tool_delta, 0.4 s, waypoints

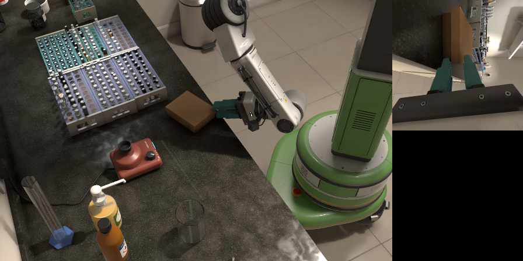R 21 949 930, -91 30 28, -30 -95 5, 25. Camera 984, -4 74 67, 100 5 0

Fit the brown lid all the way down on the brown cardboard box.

R502539493515500504500
